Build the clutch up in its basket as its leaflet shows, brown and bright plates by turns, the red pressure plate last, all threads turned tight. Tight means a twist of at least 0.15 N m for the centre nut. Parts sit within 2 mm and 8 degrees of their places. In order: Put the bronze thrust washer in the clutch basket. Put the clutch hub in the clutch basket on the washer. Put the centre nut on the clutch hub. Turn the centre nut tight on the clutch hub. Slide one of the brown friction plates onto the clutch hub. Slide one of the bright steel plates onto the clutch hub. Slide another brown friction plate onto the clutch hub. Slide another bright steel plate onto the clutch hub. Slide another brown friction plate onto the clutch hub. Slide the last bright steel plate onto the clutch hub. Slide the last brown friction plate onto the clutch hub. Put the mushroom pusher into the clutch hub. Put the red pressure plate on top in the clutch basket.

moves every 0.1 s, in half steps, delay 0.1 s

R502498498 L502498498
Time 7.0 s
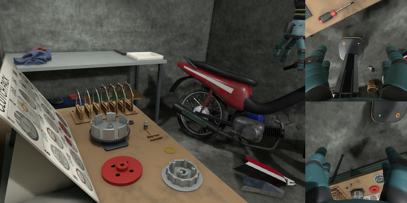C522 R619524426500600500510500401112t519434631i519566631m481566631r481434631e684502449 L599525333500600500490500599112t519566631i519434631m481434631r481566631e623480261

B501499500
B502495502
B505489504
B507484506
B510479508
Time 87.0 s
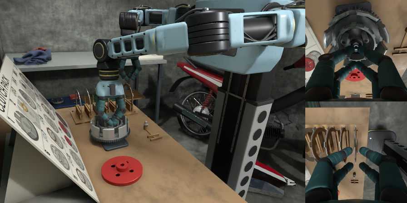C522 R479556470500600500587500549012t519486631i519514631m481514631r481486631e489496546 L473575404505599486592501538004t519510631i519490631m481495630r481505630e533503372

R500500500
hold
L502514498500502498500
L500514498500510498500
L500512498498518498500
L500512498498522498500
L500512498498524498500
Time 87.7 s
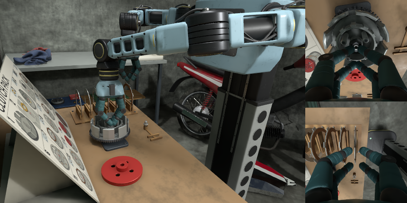C522 R479556470500600500587500549012t519486631i519514631m481514631r481486631e489496546 L473575404505599485595500532004t519510631i519490631m481495630r481505630e533503372

L500514498500522498500
L500514498500520500500
L500512498498514500500
hold
L502512498498504498500
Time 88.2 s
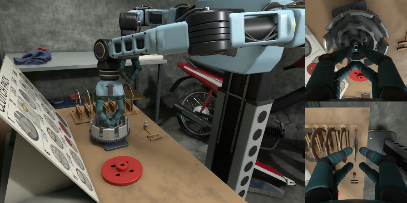C522 R479556470500600500587500549012t519486631i519514631m481514631r481486631e489496546 L472575404502599485598501522004t519510631i519490631m481495630r481505630e533502372

hold
hold
hold
L502508500500496498500t500477487i500532479m500528480r500472480
L504504499500492498500t500487494i500520490m500515491r500485491
L504502499498490498500t500500499i500503498m500497499r500503499
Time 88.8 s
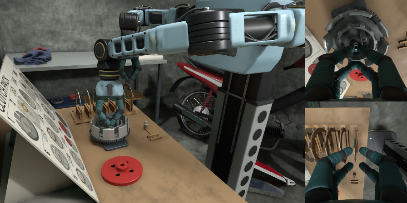C522 R479556470500600500587500549012t519486631i519514631m481514631r481486631e489496546 L472575404503599485598500522004t519510631i519490631m481495630r481505630e533502372

L504498499498490500500t500504500i500496500m500490501r500509501
L504490499t500505500i500495500
L504480499i500494501
L504480499i500497501
L504486499
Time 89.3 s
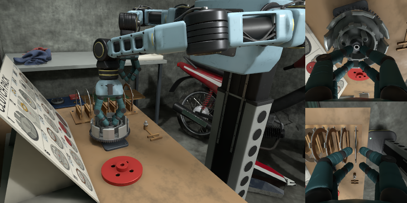C522 R479556470500600500587500549012t519486631i519514631m481514631r481486631e489496546 L472574404504599484597500526013t519515631i519485631m481486631r481513631e533501372

Lt500499500
Lt500499500i500501500
hold
hold
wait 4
L510498501502454500500e499498504
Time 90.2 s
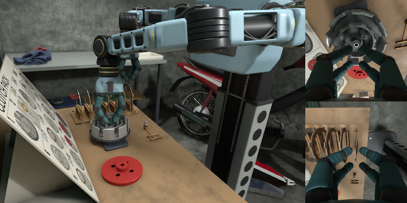C522 R479556470500600500587500549012t519486631i519514631m481514631r481486631e489496546 L472573404504599484596500527013t519514631i519486631m481485631r481514631e533501371

L515498504502408500500
L520498509502368500500
L518500513500352500500
L517500518500346500500
L513500518500344500500
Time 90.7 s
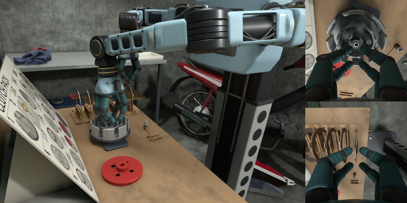C522 R479556470500600500587500549012t519486631i519514631m481514631r481486631e489496546 L475573406513599492553500585013t519514631i519486631m481485631r481514631e533502372

L509498519500344498500
L503498520500342500500
L499498520500342500500
L495500519500350500500
L496508515500388500500
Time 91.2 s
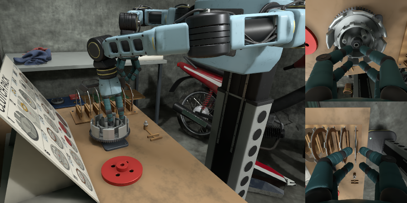C522 R479556470500600500587500549012t519486631i519514631m481514631r481486631e489496546 L475573411513599508447500585013t519514631i519486631m481485631r481514631e534503370

L499516506
L502518502
L502514500t500495500i500506500m500505500r500495500
L502508500
Lt500495500i500506500m500505500r500495500
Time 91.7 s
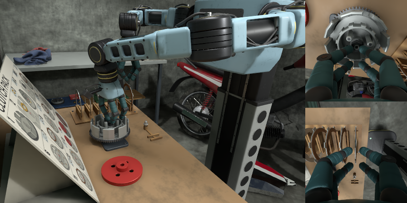C522 R479556470500600500587500549012t519486631i519514631m481514631r481486631e489496546 L474575411511599511431500572006t519511631i519489631m481488631r481511631e534505369

Lt500495500i500506500m500505500r500495500
Lt500500499i500501500m500505500r500495500
Lt500500499m500505500r500496500
Lt500489496i500515493m500512494r500488494
L504504499502500500500t500480491i500528484m500524485r500476485
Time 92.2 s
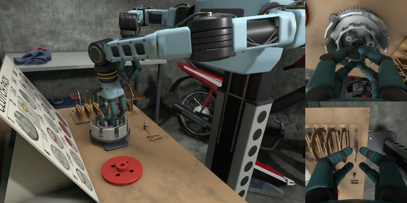C522 R479556470500600500587500549012t519486631i519514631m481514631r481486631e489496546 L474575411511599510431500572004t519511631i519491632m481494631r481506631e534505369

Lt500473485i500537474m500533475r500467475
L504504499m500531476
hold
L504508499r500469476
L504512499
L504514499
hold
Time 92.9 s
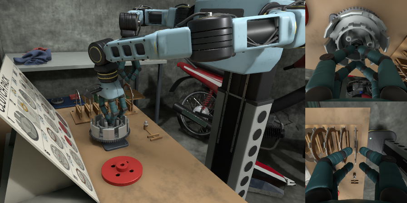C522 R479556470500600500587500549012t519486631i519514631m481514631r481486631e489496546 L474575411511599511431500572004t519511631i519490632m481495630r481505630e534505369

hold
L504514499502506498500
L506514497502514498500
L506514497502518498500
L506514497502522498500
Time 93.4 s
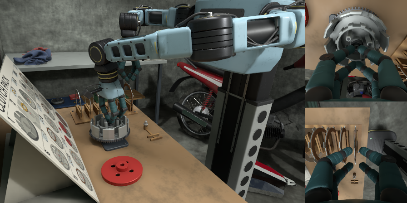C522 R479556470500600500587500549012t519486631i519514631m481514631r481486631e489496546 L474575411511599510434500575004t519511631i519490632m481495630r481505630e534505369

L506514497502522498500
L506514497502522498500
L506514497502520498500
L506514497502516498500
L504514497502512498500
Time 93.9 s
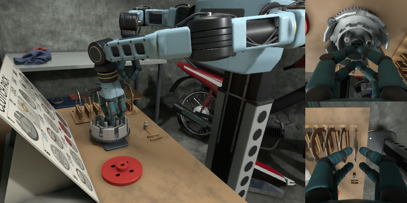C522 R479556470500600500587500549012t519486631i519514631m481514631r481486631e489496546 L475575411512599508443500582004t519510631i519490632m481495630r481505630e534505370

L504514497502510498500
L504514497502510498500
L504514497502510498500
L504514497502510498500
L504514497502510498500
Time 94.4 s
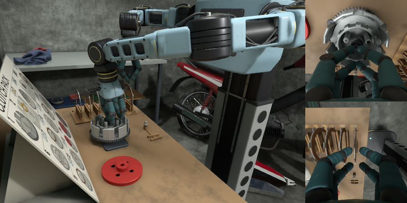C522 R479556470500600500587500549012t519486631i519514631m481514631r481486631e489496546 L475575411513599508447500585004t519510631i519490632m481495630r481505630e534505371

L504514497502510500500
L504514497502510500500
hold
L504514497502510498500
hold
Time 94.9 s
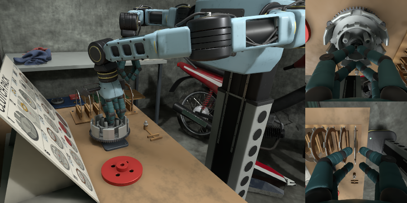C522 R479556471500600500587500549012t519486631i519514631m481514631r481486631e489496546 L475575411513599508452499588003t519509630i519490632m481495630r481505630e534505370

L504514497500510498500
L504514497500508498500
L503514495500510498500
hold
L503514495502510498500
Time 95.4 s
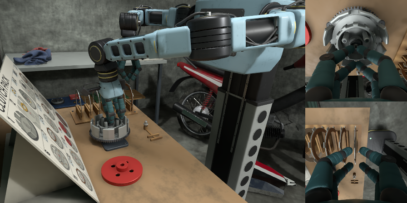C522 R479556470500600500587500549012t519486631i519514631m481514631r481486631e489496546 L475575410513599506456500590000t519501627i519492631m481495630r481505630e534505370

L502512500502514498500t500485491
L502512500502518498500
L502512500502518498500
hold
L500512500502512500500
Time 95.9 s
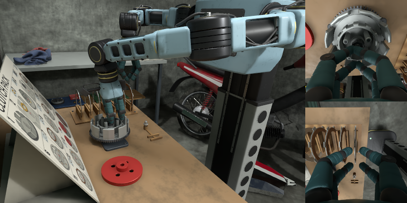C522 R479556470500600500587500549012t519486631i519514631m481514631r481486631e489496546 L476575409514599505463500593000t519501627i519492631m481495630r481505630e533505371

L500512502502510500500
L500512502502510500500t500491495i500528482m500524484r500476484
L500512500502510500500t500497498i500519489m500515490r500485490
Lt500503501i500510495m500505496r500495496
Lt500507503i500503499m500499499r500501499
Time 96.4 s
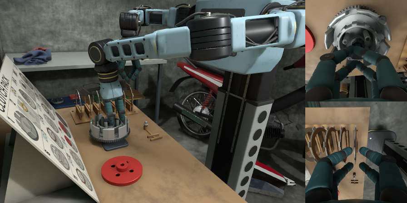C522 R479556470500600500587500549012t519486631i519514631m481514631r481486631e489496546 L476575409514599504468500595000t519502627i519492631m481495630r481505630e533505371

Lt500501501i500509496m500505497r500494497
Lt500492496i500523487m500519489r500480488
Lt500484490i500534476m500531478r500469478
Lt499484490i500535476r500470478
hold
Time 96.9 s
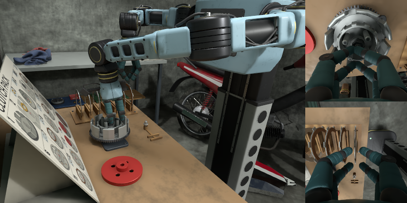C522 R479556470500600500587500549012t519486631i519514631m481514631r481486631e489496546 L476576409514599504469500595000t518501626i519492630m481495629r481505629e533505371

Lt500485492
Lt500506505i500497501m500499502r500501502
Li500496501
Lt500505504i500496501m500499502
Lt500504504i500497501m500501501
Lt500501500i500513494m500513493r500487493
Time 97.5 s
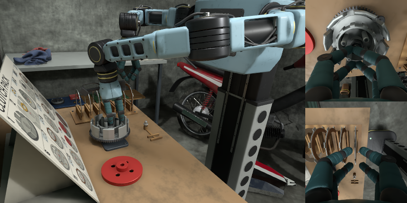C522 R479556471500600500587500549012t519486631i519514631m481514631r481486631e489496546 L475575410514599505469500595000t518500627i519488631m481494631r481506631e533505371

Lt500492494i500527484m500526483r500474483
L504510499t501489492i500532480m500530479r500470479
L502504502502496498500t501495496i500523487m500520486r500480486
L502498502500494498500t501507501i500506497m500502496r500498496
L503496504500492498500t500515505i500494502m500489501r500511501
L503492504500492500500t500515505i500492502m500488502r500513502
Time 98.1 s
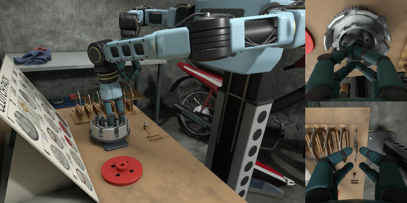C522 R479556470500600500587500549012t519486631i519514631m481514631r481486631e489496546 L476576409515599505467500594000t518504626i519491629m481493629r481506629e533505371

L502486502t500515505
L500480502t500515505i500496501m500495501r500505501
L502480500t500503501i500499500m500499500
Lt500498500r500499500
Lt500496499i500501500m500501500
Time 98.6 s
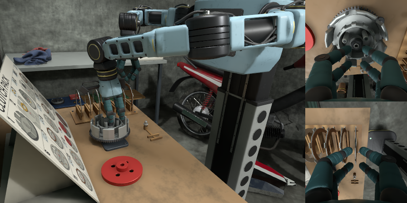C522 R479556471500600500587500549012t519486631i519514631m481514631r481486631e489496546 L475573410515599505464500593019t518519631i519484631m481483631r481517631e533503370

hold
Lm500501500
Lt500499500r500499500
L502500500500496500500i500501500m500501500
L500500502502478500500m500501500r500499500
L499502506502460500500
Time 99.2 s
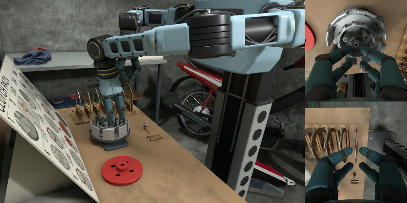C522 R479556470500600500587500549012t519486631i519514631m481514631r481486631e489496546 L475573410515599505464500593014t518515631i519485631m481485631r481515631e533503370

L499510506502462500500
L501516504500474500500
L502518502
L502514500t500496500i500505500m500504500r500496500
L504510499
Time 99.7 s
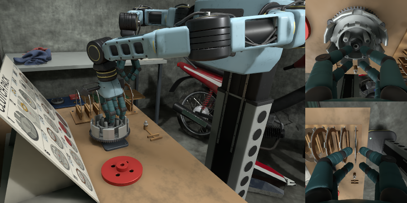C522 R479556470500600500587500549012t519486631i519514631m481514631r481486631e489496546 L475575411514599509447500585012t518514631i519486631m481486631r481514631e534505370

Lt500496500i500505500m500504500r500496500
Lt500496500i500505500m500504500r500496500
Lt500495500i500506500m500504500r500496500
L502504500t500498500m500504500r500496500
Lt500500499i500501499m500505500r500496500
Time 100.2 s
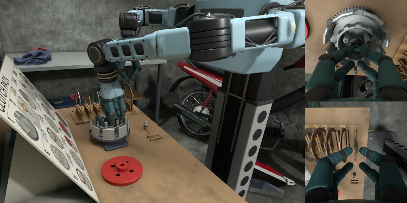C522 R479556470500600500587500549012t519486631i519514631m481514631r481486631e489496546 L475575411513599508447500585004t518510632i519490632m481491631r481509631e534505370

Lt500498499i500503499m500502500r500498500
Lt500489496i500516493m500512494r500488494
Lt500480491i500529484m500525484r500475485
Lt500474485i500537474m500532475r500468476
Lm500531477
hold
L502510500
L502514500
hold
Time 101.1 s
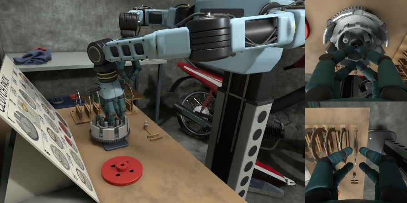C522 R479556470500600500587500549012t519486631i519514631m481514631r481486631e489496546 L475575411513599508447500585004t518510631i519490632m481495630r481505630e534505371

hold
hold
L504514497502506500500
L504514497502512500500
L504514497502516498500
L504514497502518498500
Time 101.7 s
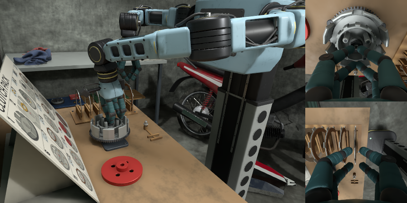C522 R479556470500600500587500549012t519486631i519514631m481514631r481486631e489496546 L475575411513599507450500587004t518510631i519490632m481495630r481505630e534505371

L503514495502520498500
L503514495502520498500
L500500498500500500500
hold
L500500500
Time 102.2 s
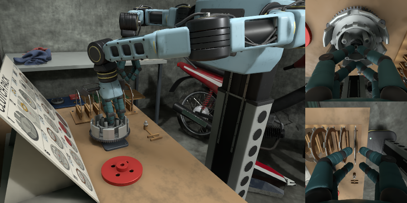C522 R479557470500600500587500549012t519486631i519514631m481514631r481486631e489496546 L475575410514599506455501589004t518510631i519489632m481495630r481505630e533505371

hold
hold
L500502500502496500500
L500504500502492500500t500479488i500533479m500526482r500474482
L500502500502490500500t500490495i500517491m500511493r500489493
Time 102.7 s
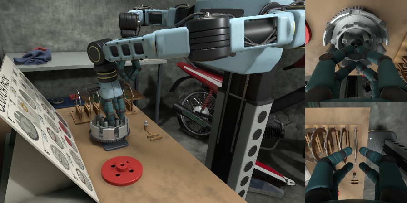C522 R479556470500600500587500549012t519486631i519514631m481514631r481486631e489496546 L475575411514599507452500588004t518510631i519490632m481495630r481505630e533505371

L502500500t501502499i500500498m500494500r500505500
L502492500502494502500t501505500i500496499m500490501r500509501
L502482500i500495500
L502480500t500504501
L504486499500500500500i500498501m500498501
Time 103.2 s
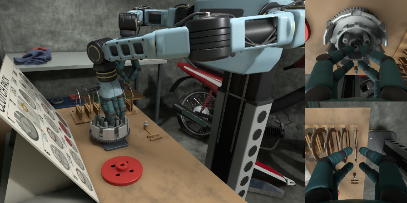C522 R479557470500600500587500549012t519486631i519514631m481514631r481486631e489496546 L475573411513599509449499586013t519515631i519485631m481486631r481514631e534504370

Lt499500500
Lt500499500
Li500501500
hold
L504498497
L506498497500506500500
L506498497500512500500
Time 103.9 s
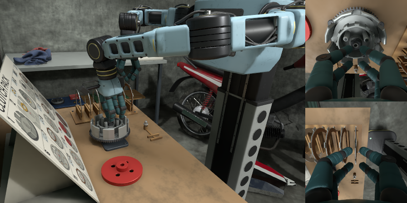C522 R479556470500600500587500549012t519486631i519514631m481514631r481486631e489496546 L475573411513599508449500586012t519514631i519485631m481485631r481514631e534504370

L506506497500512500500
L504514497
L504516497
L502514500
hold
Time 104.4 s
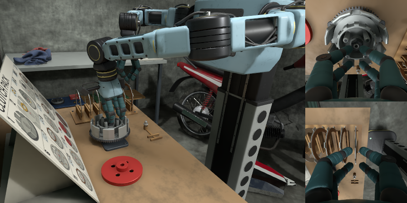C522 R479557470500600500587500549012t519486631i519514631m481514631r481486631e489496546 L475575410514599508454500589012t519514631i519486631m481485631r481514631e534505370

hold
L504502499
Lt500495500i500506500m500506500r500496501
hold
Lt500494500i500500499m500506500r500495500
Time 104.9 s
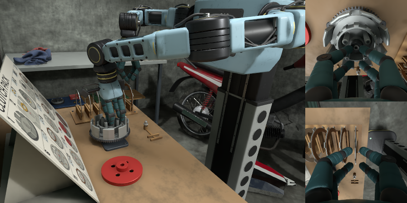C522 R479556470500600500587500549012t519486631i519514631m481514631r481486631e489496546 L475575410514599508454500589008t519512632i519488632m481489631r481512631e534505370

Lt500494500m500506500r500494500
Lt500499500m500505500r500494500
Lt500495497i500507498m500506497r500494497
Lt500486493i500521491m500519489r500482489
Lt500478487i500532481m500530478r500471479
Lt500475485i500535477m500532476r500468476
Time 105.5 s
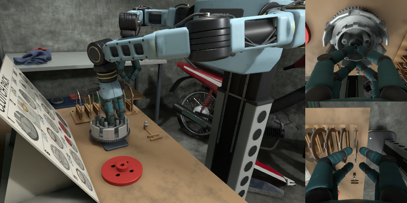C522 R479557470500600500587500549012t519486631i519514631m481514631r481486631e489496546 L475575410514599508454500589004t519509631i519489630m481496630r481505630e534505370

L504506497r500469477
L504510497
L504512497
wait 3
L503512495500506498500
L505512495500512498500
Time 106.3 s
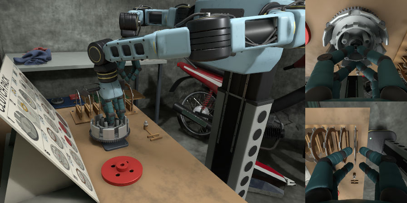C522 R479556471500600500587500549012t519486631i519514631m481514631r481486631e489496546 L475575411513599507454500589004t519509631i519489630m481496630r481505630e534505371

L505512495500518498500
L505512493500520498500
L505512493500520498500
L505512493500520498500
L502500498500500500500
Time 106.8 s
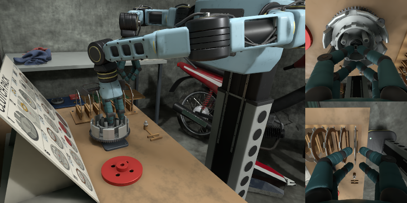C522 R479556471500600500587500549012t519486631i519514631m481514631r481486631e489496546 L475575410514599505463500593005t519509631i519489630m481496630r481505630e533505371

hold
hold
hold
hold
L502502498500496500500
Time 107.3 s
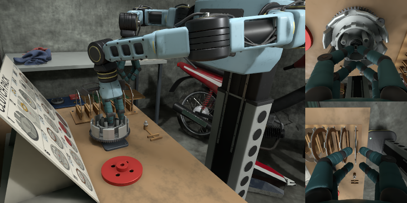C522 R479556470500600500587500549012t519486631i519514631m481514631r481486631e489496546 L475575410514599506462500593004t519509631i519489631m481496630r481505630e533505371

L502502498502492498500t500479488i500530481m500526481r500474482
L502502498502490498500t500490495i500516492m500511493r500489493
L502498498t500502499i500501499m500494500r500505500
L502490498500494500500t500505500i500497500m500490501r500509501
L502480498t500506500i500496501
